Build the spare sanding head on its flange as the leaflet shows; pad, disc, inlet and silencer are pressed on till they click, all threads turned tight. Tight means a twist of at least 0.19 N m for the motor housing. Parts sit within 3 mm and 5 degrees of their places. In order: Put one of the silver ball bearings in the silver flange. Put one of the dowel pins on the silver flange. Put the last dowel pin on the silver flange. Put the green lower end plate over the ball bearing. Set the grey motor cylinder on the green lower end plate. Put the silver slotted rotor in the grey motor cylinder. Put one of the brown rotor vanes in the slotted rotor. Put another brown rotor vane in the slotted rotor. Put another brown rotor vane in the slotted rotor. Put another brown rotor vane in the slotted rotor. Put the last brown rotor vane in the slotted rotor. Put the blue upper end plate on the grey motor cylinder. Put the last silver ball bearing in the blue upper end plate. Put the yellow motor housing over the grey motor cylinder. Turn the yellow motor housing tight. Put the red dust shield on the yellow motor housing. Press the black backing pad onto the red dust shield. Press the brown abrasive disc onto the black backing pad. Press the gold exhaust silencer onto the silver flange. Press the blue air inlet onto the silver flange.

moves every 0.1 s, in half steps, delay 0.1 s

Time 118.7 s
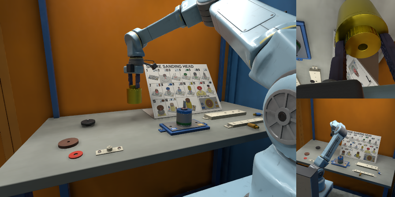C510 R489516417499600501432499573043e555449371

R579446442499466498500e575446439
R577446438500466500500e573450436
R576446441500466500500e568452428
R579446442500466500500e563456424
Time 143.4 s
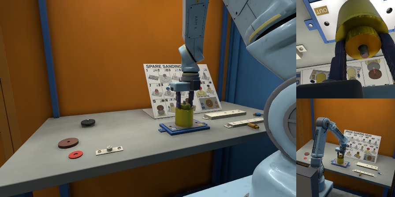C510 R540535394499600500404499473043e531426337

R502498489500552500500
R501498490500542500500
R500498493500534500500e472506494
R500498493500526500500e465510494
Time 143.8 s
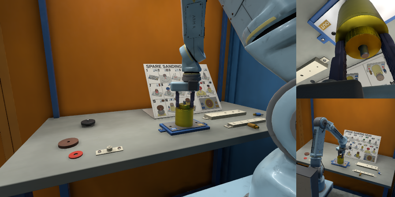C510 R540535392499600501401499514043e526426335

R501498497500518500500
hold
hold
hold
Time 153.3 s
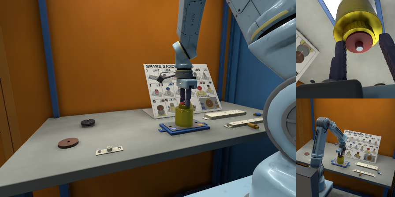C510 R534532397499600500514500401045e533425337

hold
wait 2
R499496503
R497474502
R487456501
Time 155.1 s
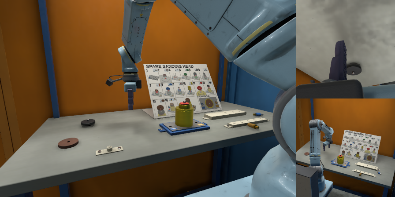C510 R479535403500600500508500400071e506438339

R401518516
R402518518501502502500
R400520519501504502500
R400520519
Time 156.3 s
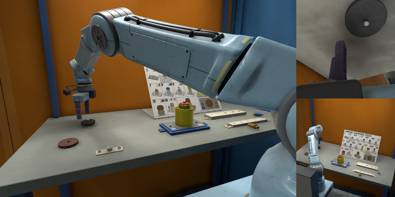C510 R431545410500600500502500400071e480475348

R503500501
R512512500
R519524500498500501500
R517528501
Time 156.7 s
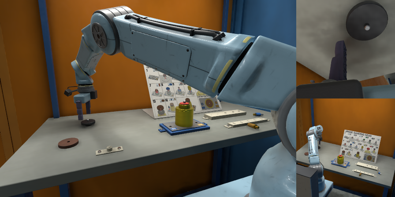C510 R432547410500600500502500400071e481475348

R510528501
R504528500
R502522499
R501512497
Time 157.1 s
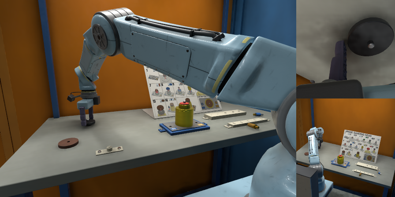C510 R434553410499600500502500400071e481475349

hold
hold
R500500500500500500460
R500500500500500500460
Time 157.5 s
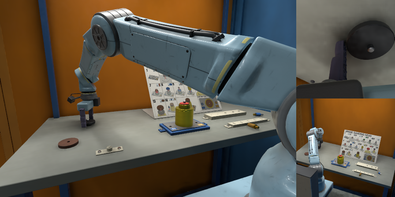C510 R434554410499600500502500400071e481476349

R500500500500500500460
R500500500500500500460
R500500500500500500490
R500500500500500500490
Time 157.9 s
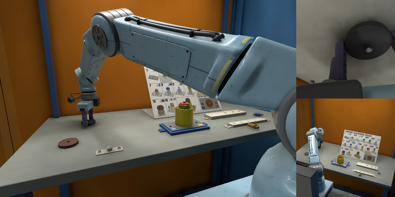C510 R434554410499600500502500400056e481476349

R500500500500500500490
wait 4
R506474498
R518450498
R542438494500498500500
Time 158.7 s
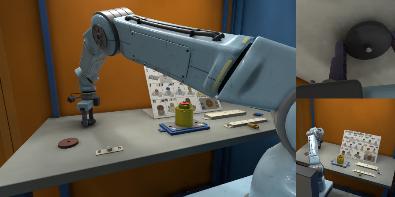C510 R435552410499600500502500400056e481474348

R568442492500494500500
R588448488500492500500
R597456487499490498500
R598462486499490498500
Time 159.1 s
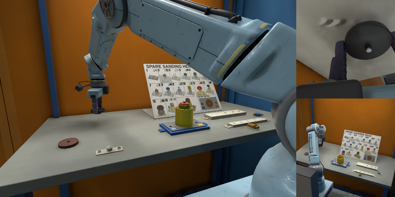C510 R448540408499600500506500400056e489458344

R598464486499492498500
R599464488499492498500
R599466488499490498500
R602466489500488500500
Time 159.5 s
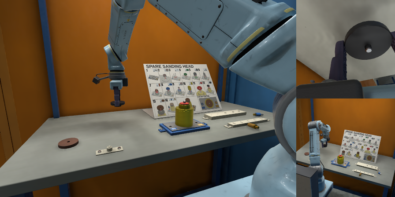C510 R470531405499600500513500401056e501443340

R599466488500488500500
R598466489499488498500
R599468491499488498500
R602470491499490498500
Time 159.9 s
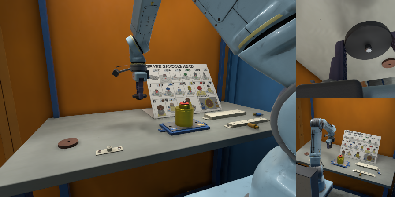C510 R492524403499600500522500403056e515431336

R599472491500492500500
R601474490500492500500
R601478490499492498500
R593498492499492498500
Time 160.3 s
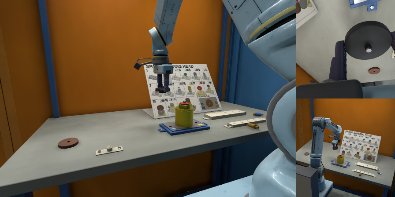C510 R515518401499600500530501404056e528424332

R582520494500494500500
R556536497500496500500
R523538499
R504526500
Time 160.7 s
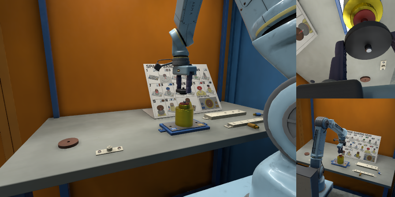C510 R532521400499600500534500406056e535423333

hold
hold
hold
hold
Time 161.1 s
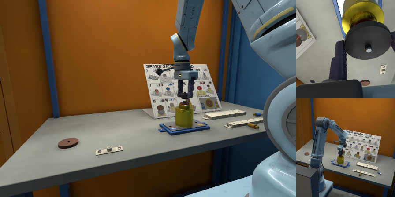C510 R532524399499600500534500406056e534424335

R499504498
R497510499
R497512499
R499512498
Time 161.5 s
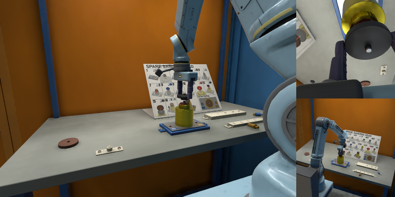C510 R532525399499600500534500406056e534424335

R502510499
R500508500
hold
hold
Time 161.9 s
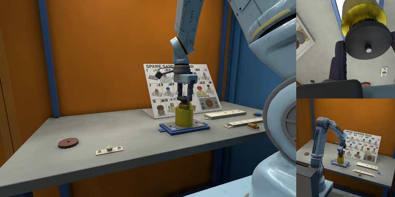C510 R532527399499600500534500406056e533424336

hold
R500506500
R500512500
R500516500
R500520500
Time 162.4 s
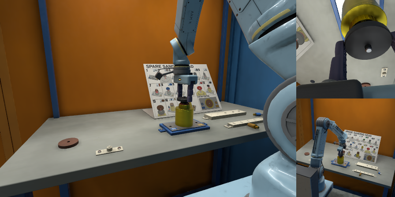C510 R532528399499600500534500406056e533425337

R500520500
hold
R498512501
R498506501
R500500500
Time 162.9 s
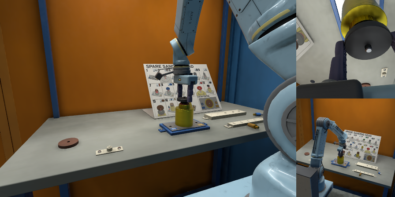C510 R532528399500600499534500406056e533425337

R500494500
hold
hold
hold
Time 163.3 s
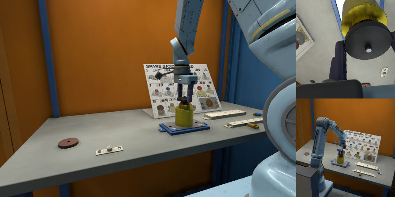C510 R532528399499600500534500406056e533425336

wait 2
R498498501
R498500501500500500511
hold
R500500500
hold
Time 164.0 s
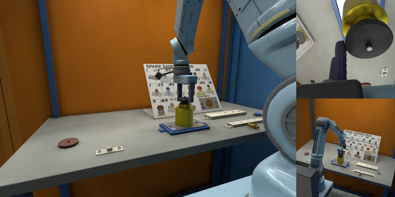C510 R532528399499600500534501406067e533425336

hold
R498500501
R498496501
R498472501
R492450498
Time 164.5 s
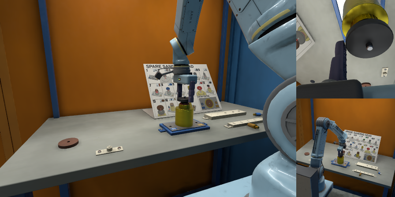C510 R532528400499600500534500406067e533425336

R466450488500502500500
R438466481
R416500473500502500500
R408528469500504500500
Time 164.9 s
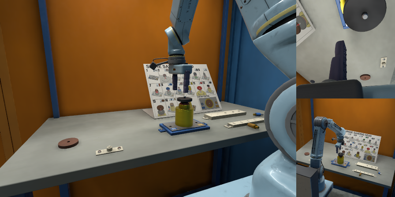C510 R524518397499600500533501406067e533422330

R403542468
R403542468500504500500
R401538469
R401534471500504500504
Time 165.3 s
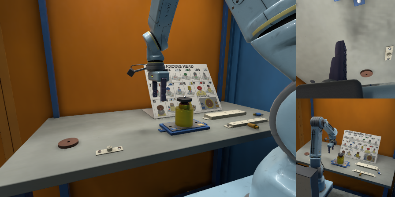C510 R504526390500600500531500405067e523424329

R401532471
R399530470500502500500
R399528470500504500500
R399528470
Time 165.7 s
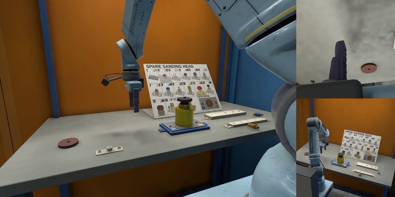C510 R481533384500600500528500404071e510430328

R399530470499502503500
R401530469499504503500e449534495
R400530467500504500500
R401528469500502500500
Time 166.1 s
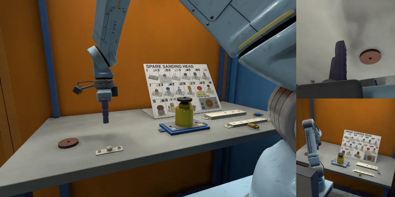C510 R459539376500600500525500403071e497437326

R399530465500502500500
R406532468
R427528476501502502500
R449522483501502502500
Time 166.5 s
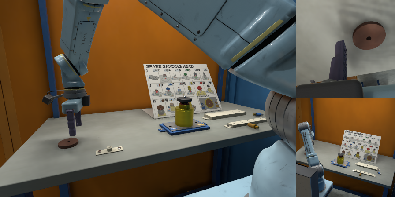C510 R437546369501600499523499403071e484448323

R473512491
hold
R500500500
hold
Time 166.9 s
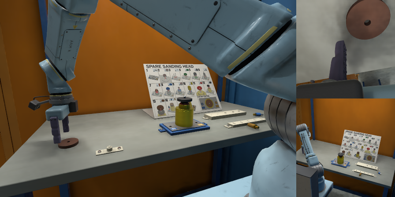C510 R430549367500600500522500403071e480452321

R503502501
R513514501
R522528500500502500500
R517532501
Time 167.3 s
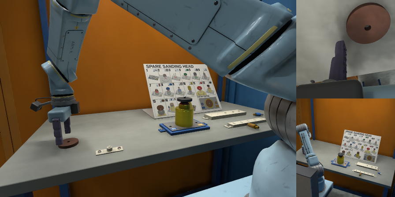C510 R432551367500600500522500402071e480452322

R507526500
R504516500
hold
R502500499
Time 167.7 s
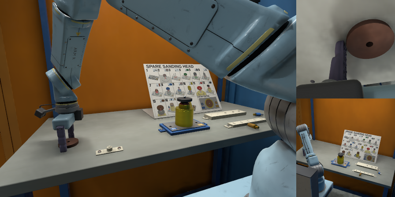C510 R434556367500600500522500402071e479454323

R499500498500500500460
R499500498500500500460
R500500500500500500460
R500500500500500500460
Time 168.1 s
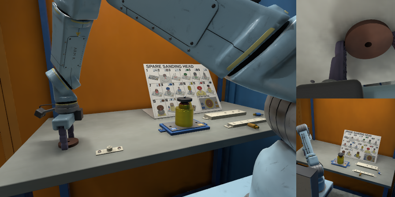C510 R434556366500600500522500402057e479453323

R500500500500500500490
R500500500500500500490
R500500500500500500490
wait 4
R506476501
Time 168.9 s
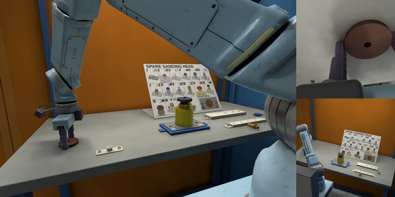C510 R434556367500600500522500402056e479453323

R514452503
R538444507500498500500
R563450512
R583464518500498500500
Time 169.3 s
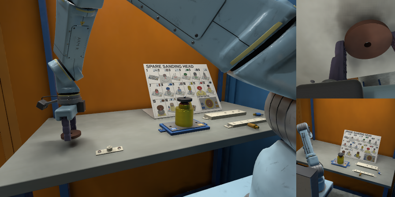C510 R438548367500600500522500403056e484447321

R594476520500496500500
R596482524
R596478526499498498500
R592474528499496498500
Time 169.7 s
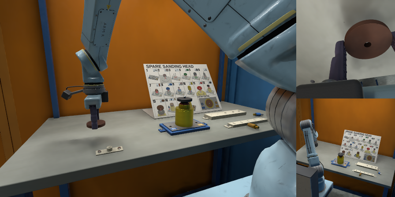C510 R458541372499600500524500403056e496437323

R590472532
R591470534500498500500
R588468533500498500500
R589468535500498500500
